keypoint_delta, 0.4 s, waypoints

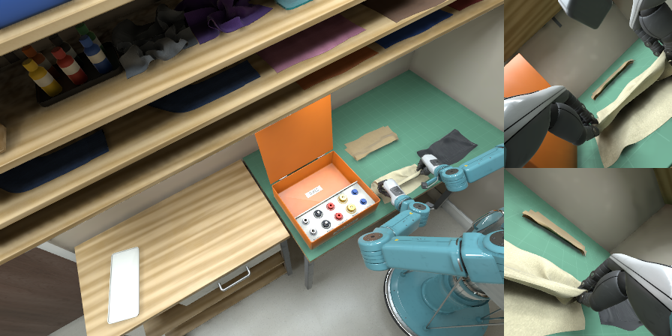R 563 1144 669, -1 97 25, -2 -25 97, 0, tips 16 36 124, 23 46 124, 4 44 124. L 383 1137 581, -15 90 41, 31 44 -84, 0, tips 15 -34 124, 22 -47 125, 5 -45 124. Base. Camera 1178, -13 83 55, 99 16 0

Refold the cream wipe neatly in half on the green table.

R508504485500500498500500498t502515495i496490495m501496497 L506506486500500500500500500t502486496i498510496m500503499 B500499500
